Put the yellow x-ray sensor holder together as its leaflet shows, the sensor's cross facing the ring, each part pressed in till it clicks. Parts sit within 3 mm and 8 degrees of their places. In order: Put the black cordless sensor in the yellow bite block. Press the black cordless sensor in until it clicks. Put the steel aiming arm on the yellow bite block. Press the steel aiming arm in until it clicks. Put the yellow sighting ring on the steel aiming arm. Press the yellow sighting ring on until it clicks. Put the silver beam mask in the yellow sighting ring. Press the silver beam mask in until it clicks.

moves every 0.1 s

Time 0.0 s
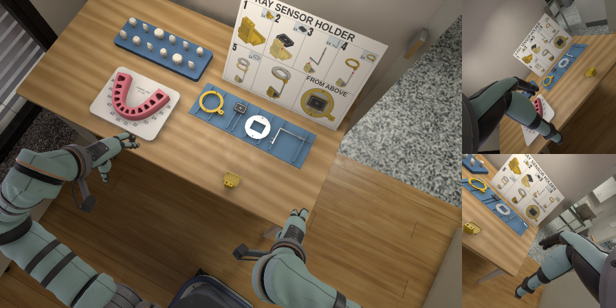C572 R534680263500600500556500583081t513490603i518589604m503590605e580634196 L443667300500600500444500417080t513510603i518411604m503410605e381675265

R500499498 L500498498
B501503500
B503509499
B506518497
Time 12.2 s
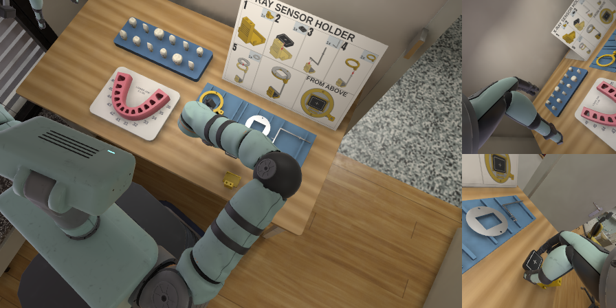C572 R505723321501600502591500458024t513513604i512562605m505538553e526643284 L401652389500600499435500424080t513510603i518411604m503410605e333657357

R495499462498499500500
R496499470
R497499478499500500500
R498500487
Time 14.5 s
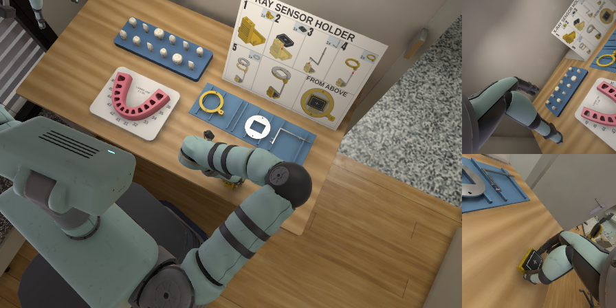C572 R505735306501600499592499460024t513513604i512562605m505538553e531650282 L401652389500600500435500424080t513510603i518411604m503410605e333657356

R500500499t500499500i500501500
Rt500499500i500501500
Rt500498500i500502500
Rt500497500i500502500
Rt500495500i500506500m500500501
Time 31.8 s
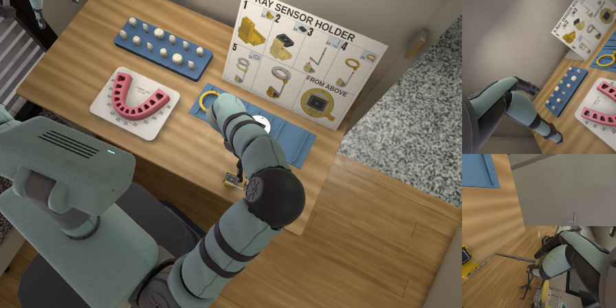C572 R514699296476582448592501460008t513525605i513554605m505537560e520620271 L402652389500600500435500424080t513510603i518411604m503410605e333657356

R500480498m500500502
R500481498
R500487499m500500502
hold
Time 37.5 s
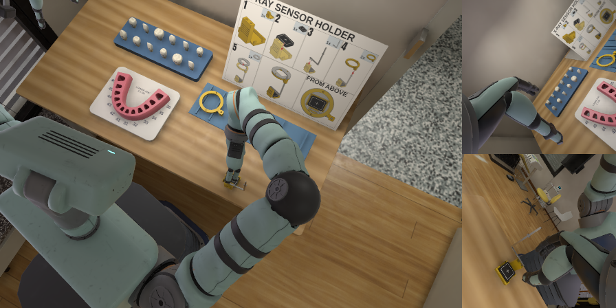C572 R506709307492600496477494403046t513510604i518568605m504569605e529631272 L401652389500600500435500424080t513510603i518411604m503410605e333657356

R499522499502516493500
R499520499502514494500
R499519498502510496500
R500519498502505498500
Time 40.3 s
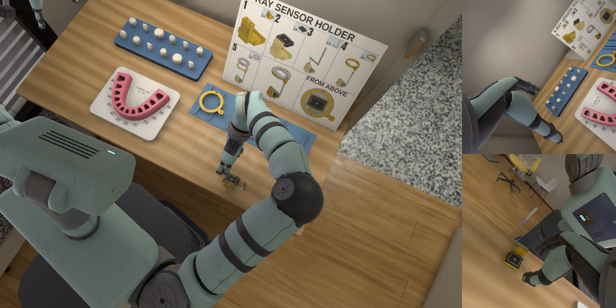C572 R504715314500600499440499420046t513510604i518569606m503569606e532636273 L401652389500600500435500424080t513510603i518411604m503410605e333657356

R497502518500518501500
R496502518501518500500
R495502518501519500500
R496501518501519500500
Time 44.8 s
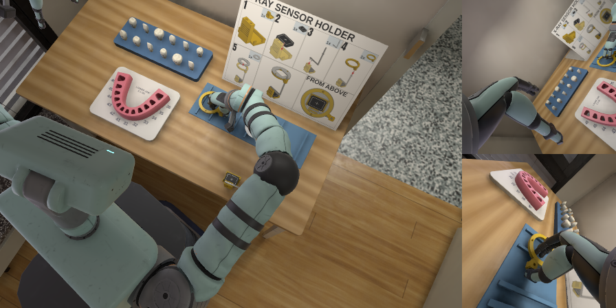C572 R495733363499600500425499566033t513517605i518560605m503565605e526652288 L401652389500600500435500424080t513510603i518411604m503410605e333657356

Rt500503499i500497499m500497499
Rt501508498i500494498m500495499
Rt501513497i500491497m500494499
hold
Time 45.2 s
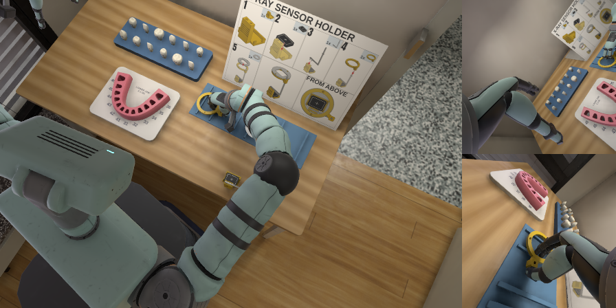C572 R495733363499600500425499566029t513519604i518558605m503564605e526652288 L401652389500600500435500424080t513510603i518411604m503410605e333657356

Ri499491498m500494499
hold
hold
R501487498i500491498
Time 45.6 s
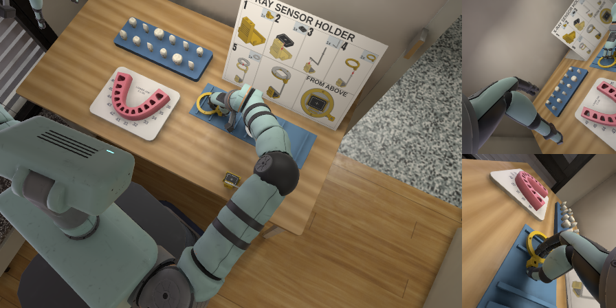C572 R495733363499600500424499566026t512521604i517558605m503561604e526652288 L401652389500600500435500424080t513510603i518411604m503410605e333657356

R500474497t501508499m500498500
R501463491t501506499i500493499m500499500
R504458483t501507499
R507457473499499500500t501509498i500493498
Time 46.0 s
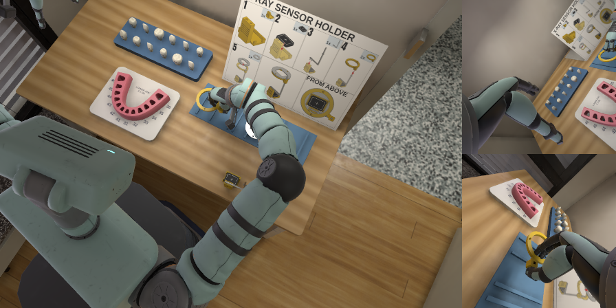C572 R496720359499600501425499566027t513520604i518558605m503560605e527641282 L401652389500600499435500424080t513510603i518411604m503410605e333657356

R509460465499498500500t501511498i500492498
R510463460t501512498i500491498m500498500
R512466458500499501500
R512470455500498501500t502512497i499489497m500496499
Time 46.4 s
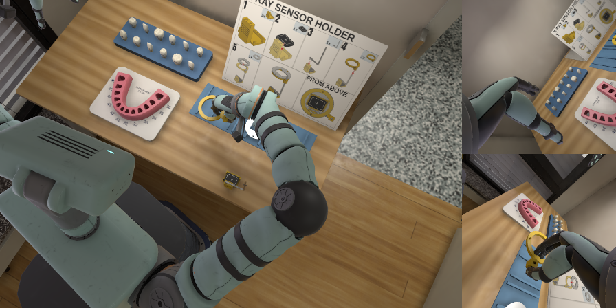C572 R500704343499600501424499565026t513520604i518558605m504560605e532628265 L401652389500600499435500424080t513510603i518411604m503410605e333657356

R512474452499498500500
R513480450499498500500
R514485449
R514490447499498501500e514507448
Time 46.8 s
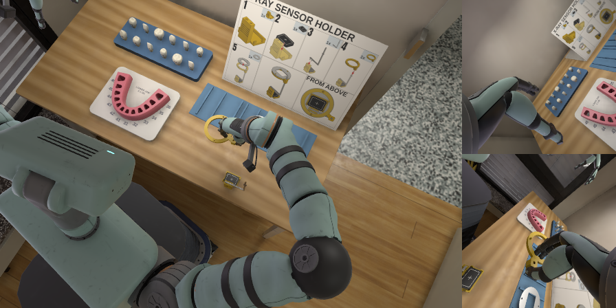C572 R505696325499600502422498563026t513520604i517557605m503559605e536622243 L401652389500600499435500424080t513510603i518411604m503410605e333657356

R513495448e517519447
R512499454499498500500e515524453
R511501462e510522462
R508501472e505516473
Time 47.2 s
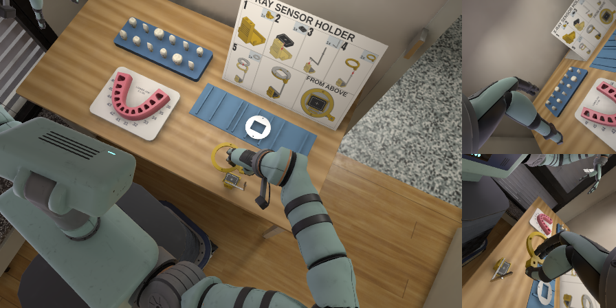C572 R510694304498600502421498561026t513520604i517557605m503559605e542631220 L402652389500600500435500424080t513510603i518411604m503410605e333657356

R505501481498499500500
R502500490
Rt500511498i500491498m500499500
Rt500508498i500492498
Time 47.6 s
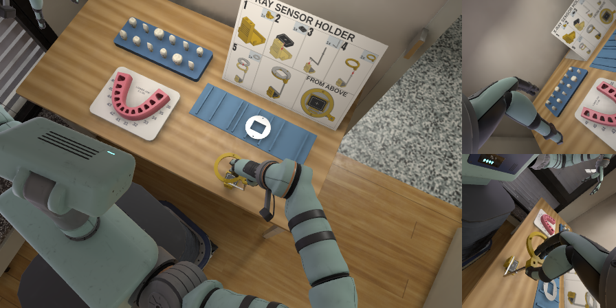C572 R512695297498600500420499560026t513520604i517557605m503559605e542633216 L402652389500600500435500424080t513510603i518411604m503410605e333657356

hold
hold
R500499499500502500500
R501500499500505501500
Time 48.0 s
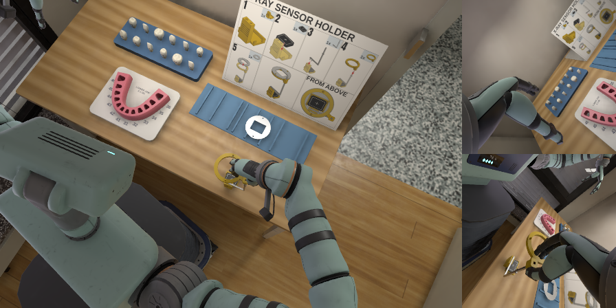C572 R512695298499600500421499561026t513520604i517557605m503560605e542633216 L402652389500600500435500424080t513510603i518411604m503410605e333657356

R501501500500507501500
R501501500500507501500
R501501499500506500500e502505497
R501500499500504500500
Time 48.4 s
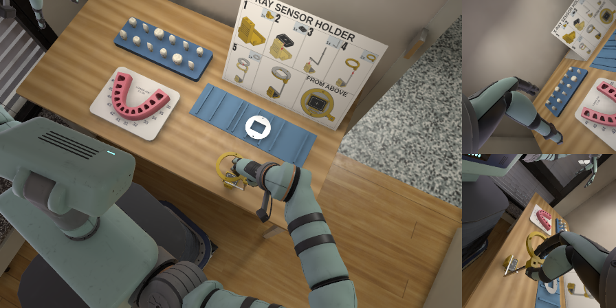C572 R512696298497600500427498569026t513520604i517557605m503560605e543635214 L402652389500600500435500424080t513510603i518411604m503410605e333657356

hold
hold
R499501499501501500500
R499503499502502500500
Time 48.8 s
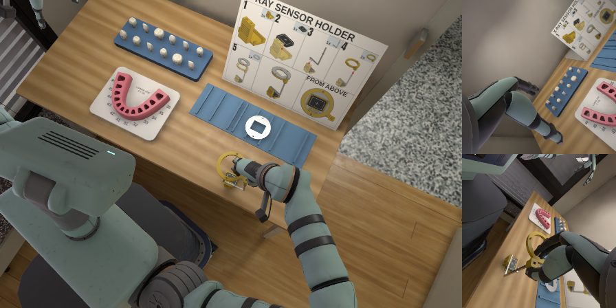C572 R513697298497600500429498570026t513520604i517557605m503560605e543635213 L402652389500600500435500424080t513510603i518411604m503410605e333657356

R500503498
R500504498500501500500
R500507499
R500510499
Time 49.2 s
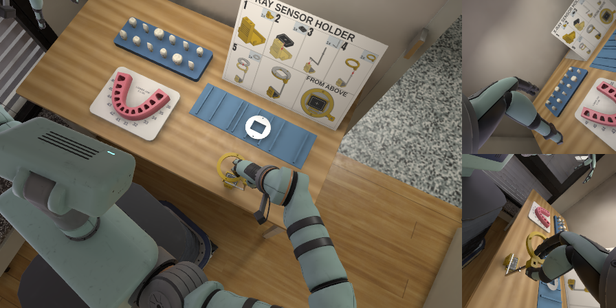C572 R513700298497600501430497571026t513520604i517557605m503560605e543636213 L402652389500600500435500424080t513510603i518411604m503410605e333657356

R500512499
R499512499
R499510499
R500507499t501507499i500495499m500499500
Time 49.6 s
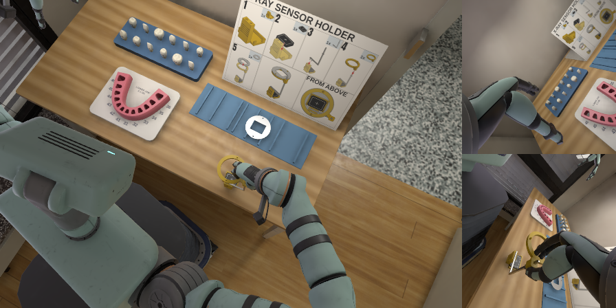C572 R513705298497600501430497571026t513520604i517557605m503560605e544637215 L402652389500600500435500424080t513510603i518411604m503410605e333657356

R500503499t500502500i500498500
Rt500499500i500501500m500501500
Rt500499500i500501500
Rt500498500i500502500m500502500
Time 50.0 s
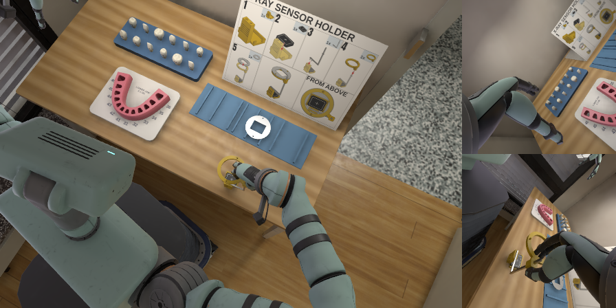C572 R513706298497600501430497571029t512518604i518559606m503561605e544637216 L402652389500600500435500424080t513510603i518411604m503410605e333657356

Rt500498500i500502500m500503500
Rt500495500i500507500m500506500
Rt500494500i500507500
Ri500506500m500504500
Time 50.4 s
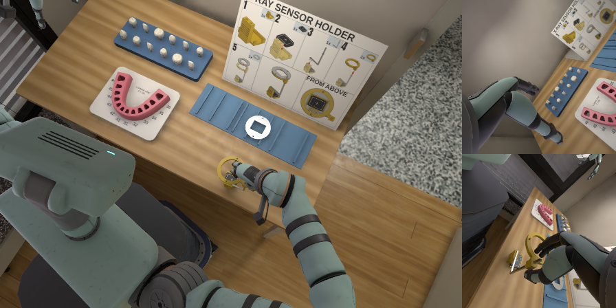C572 R513706298497600501430497571039t512514604i518565606m503566605e544637216 L402652389500600500435500424080t513510603i518411604m503410605e333657356

hold
hold
hold
R500498498
R500492498
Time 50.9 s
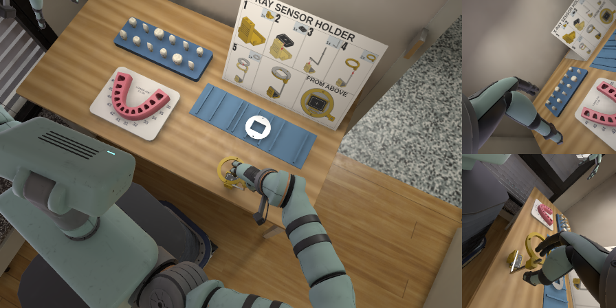C572 R513706298497600501430497571044t512511604i518568606m503568605e544637215 L402652389500600500435500424080t513510603i518411604m503410605e333657356

R500487498500498499500t500504500i500497500m500497500
R500489497500495499500t500506500i500495500m500495500
R500493496500492499500i500495500m500495500
R501495495500491499500t501500500i500499500m500499500
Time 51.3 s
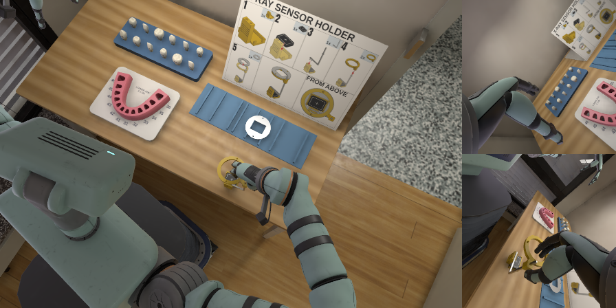C572 R513702297498600501425498566035t512516604i518563606m503563605e544637214 L401652389500600500435500424080t513510603i518411604m503410605e333657356

R502496495499491499500t501504499i500496499m500499499
R501497496499493500500t500501500i500498500m500498500
R500498497500495500500t500502500i500497500m500499500
Rt500506499i500495499m500497500
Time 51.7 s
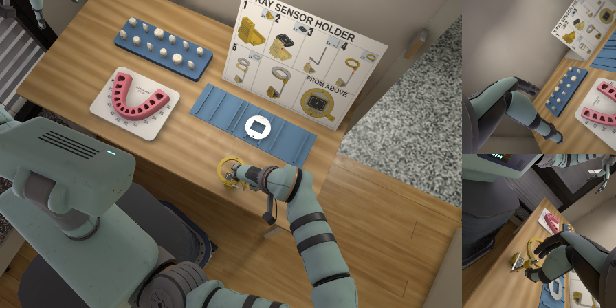C572 R513701296499600500419499558031t513518604i518561605m503562605e544637215 L402652389500600500435500424080t513510603i518411604m503410605e333657356

R500499498t500501500i500499500m500499500
Ri500502500
Rt500502501i500497501m500496501
Ri500496500m500496500
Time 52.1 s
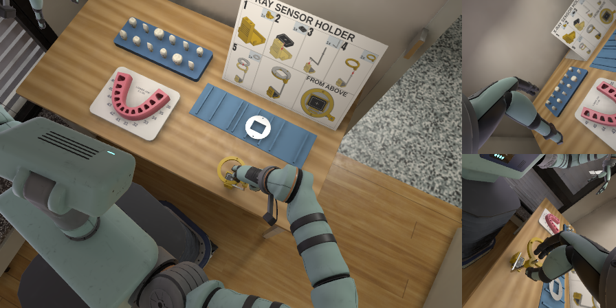C572 R513701295499600500418499557027t513520604i518559605m503560605e544637215 L402652389500600500435500424080t513510603i518411604m503410605e333657356

Rt500504500i500495500m500495500
Rt500505500i500494500m500494500
Ri500495500
Rt500504500i500494500m500495500
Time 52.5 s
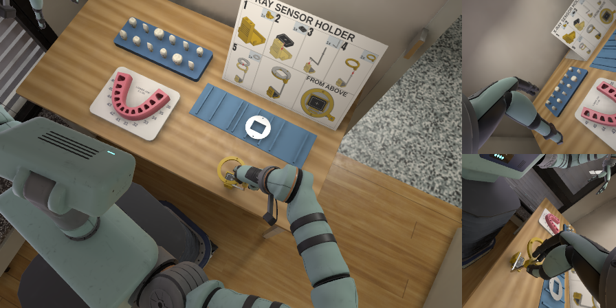C572 R513701295499600500418499557015t513525604i518552606m503553606e544637215 L402652389500600500435500424080t513510603i518411604m503410605e333657356

Rt499504500i500495500m500494500
Rt499504500
Rt500504500
Rt500504499i500497499m500498499
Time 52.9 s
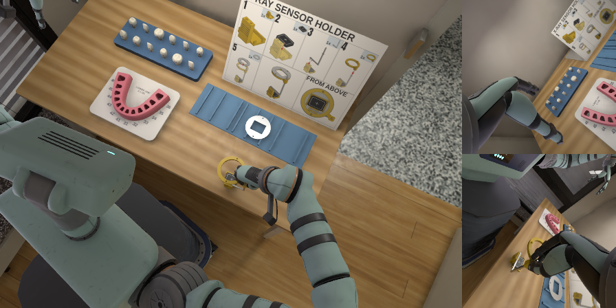C572 R513701295499600500418499557005t513529605i518547606m503547606e544637215 L402652389500600500435500424080t513510603i518411604m503410605e333657356

R500500499t500502500i500500499m500500499
R500504499i500501500
R499507500
R499507500m500500501
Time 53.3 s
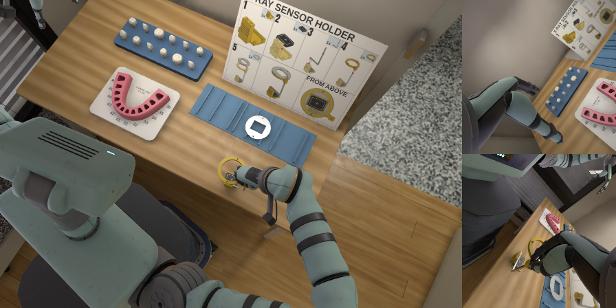C572 R513703296499600500418499557002t513531605i517546605m504546604e544637216 L402652389500600500435500424080t513510603i518411604m503410605e333657356

R499508500m500502502
hold
R500504499t501503499m500504503
R500500499m500505504
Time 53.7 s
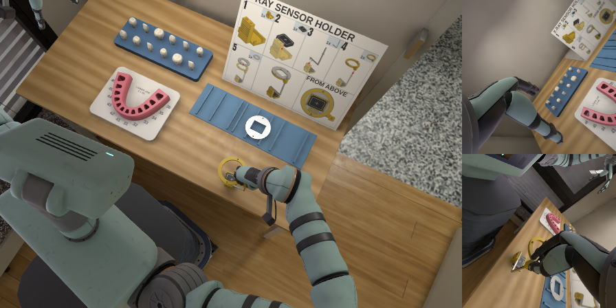C572 R513703296499600500418499558004t512529605i518547605m504544603e545637216 L401652388500600500435500424080t513510603i518411604m503410605e333657356

R500497499t501504499m499506503
R500495498m499506503
R500494498t500503500
Rt500501500
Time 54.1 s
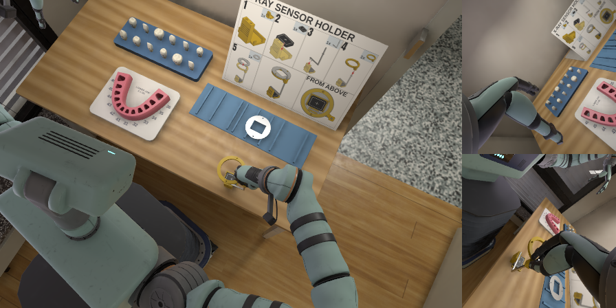C572 R514702296499600500418499557003t513532604i518547605m503550607e544637215 L402652389500600500435500424080t513510603i518411604m503410605e333657356

Rt500493500i500506500m500505499
Rt500491500i500507500
hold
hold
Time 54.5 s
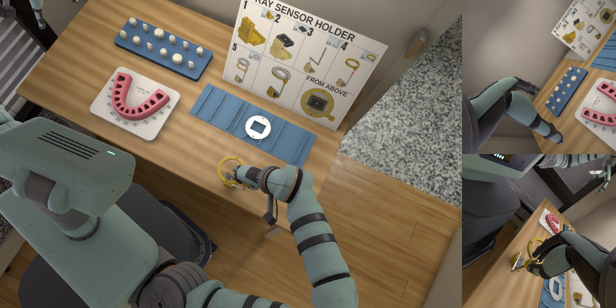C572 R514702295499600500418499557016t513525604i518553605m503554606e544637215 L402652389500600500435500424080t513510603i518411604m503410605e333657356

hold
hold
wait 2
R500488499
R500477501t500497500i500503500m501503500
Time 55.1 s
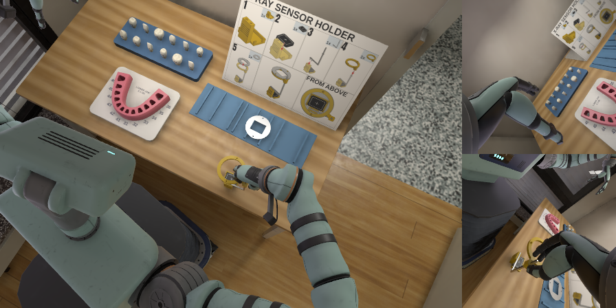C572 R514701295499600500418499557018t513524604i518554605m503555606e544637214 L402652389500600500435500424080t513510603i518411604m503410605e333657356

R503477514500497500500t500492500i500509500m501508500
R507484530500495500500t500487500i500514500m500513500
R509497542500494500500t500484500i500516500m500516500e501490549
R510508547500493500500t500482500i500517500m500518500
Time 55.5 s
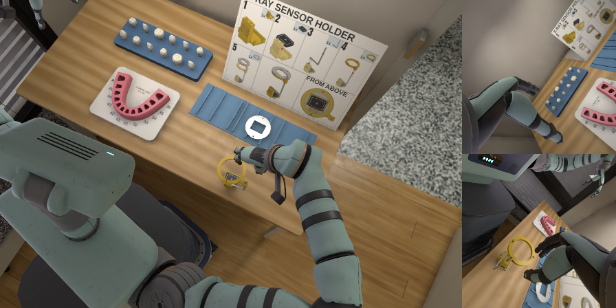C572 R516694307499600500415499552043t513512605i518568606m503567606e544633227 L402652388500600500435500424080t513510603i518411604m503410605e333657356

R510515547500493499500t500481500i500517500m500518500
R510520546501493499500t500483499i500516499m500516500
R509525543502493500500
R509529540501494500500m500505499
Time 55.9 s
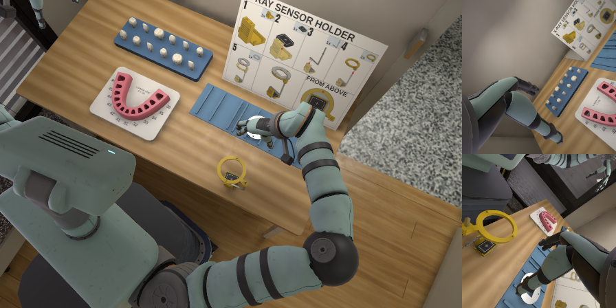C572 R521702328499600499409499542081t513491604i518588605m503588606e544638251 L402652389500600500435500424080t513510603i518411604m503410605e333657356

R509533537501494499500
R508534535502495499500
R507532529501496499500
R505528522501497499500
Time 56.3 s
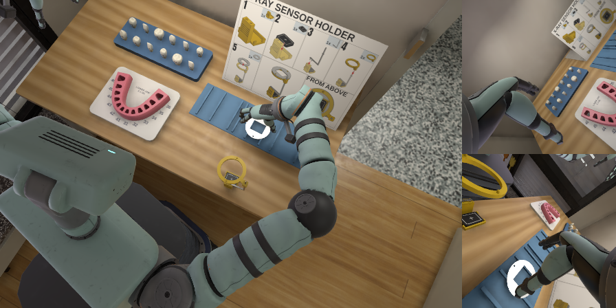C572 R524717344499600499406499534081t513490603i518587605m503589605e541651270 L402652389500600500435500424080t513510603i518411604m503410605e333657356

R504520515501498499500
R503513509501498499500
R502506503
hold
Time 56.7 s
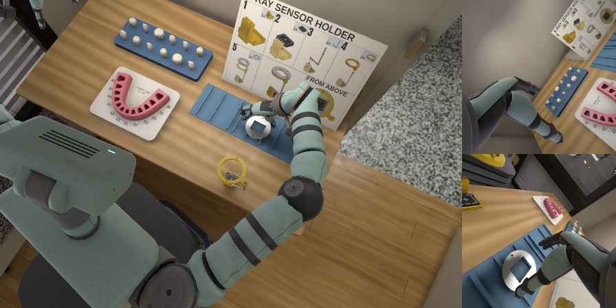C572 R526723349499600499405499531081t513490603i518587605m503589605e538657276 L401652389500600500435500424080t513510603i518411604m503410605e333657356

hold
R500499498
hold
hold
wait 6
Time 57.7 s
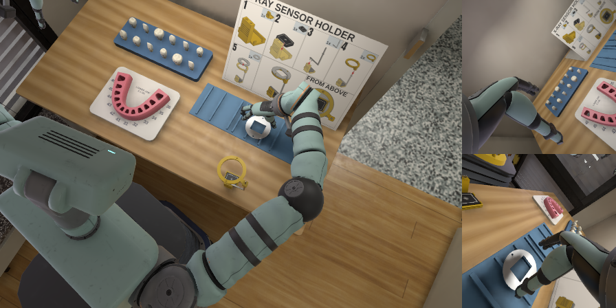C572 R526724349500600500405500532081t513490603i518587605m503589605e538657276 L401652389500600500435500424080t513510603i518411604m503410605e333657356

R500507498
R500514498
R501516498
R501515499
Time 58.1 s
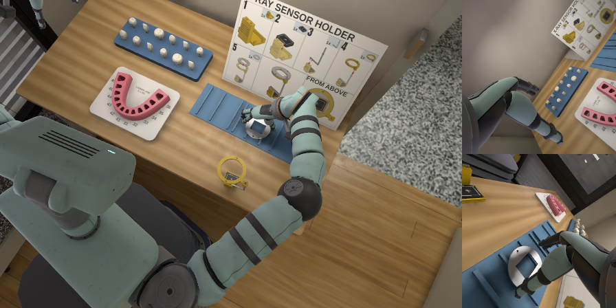C572 R526730349499600499405500532081t513490603i518587605m503589605e538660277 L402652389500600500435500424080t513510603i518411604m503410605e333657356

R500512498
R500508498
R500506498
R500506498
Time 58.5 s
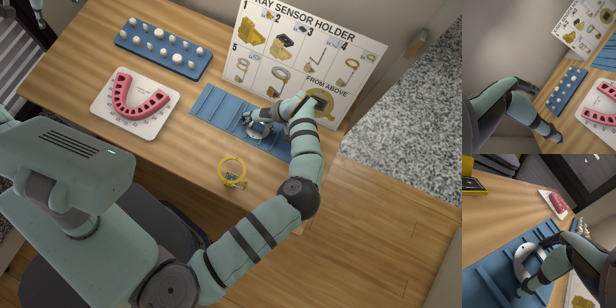C572 R526734349500600499405500532081t513490603i518587605m503589605e538663277 L401652389500600500435500424080t513510603i518411604m503410605e333657356

hold
hold
Rt500507501i500497500m500497500
Rt500509501i500495500m500495500
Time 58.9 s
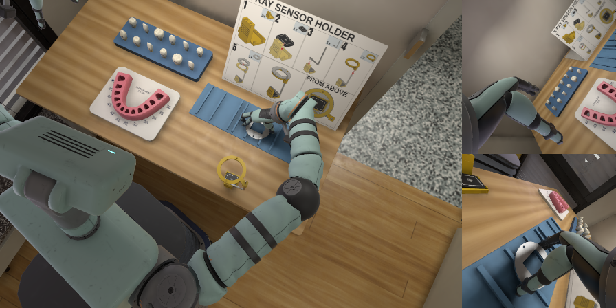C572 R526735349500600500405500532081t513493604i518585605m503588605e538664277 L401652389500600500435500424080t513510603i518411604m503410605e333657356

Rt500508501i500496500m500495500
R499499499t500502501i500502499m500495500
Rm500495500
Rm500494500
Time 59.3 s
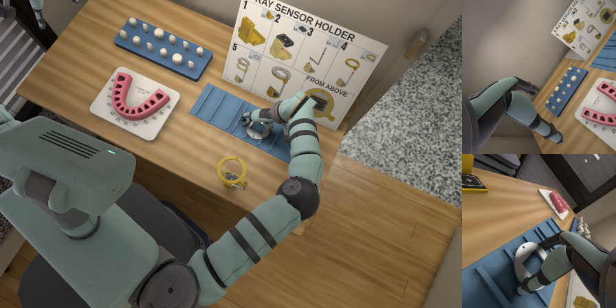C572 R526735349500600500405500532080t513492604i518585606m503583605e538664278 L401652389500600500435500424080t513510603i518411604m503410605e333657356

Rt500508501i500501500m500500501
Rt500513502i500498501m500499501
Rt500516502i500495501m500497500
Rt500513502i500493502m500494500
hold
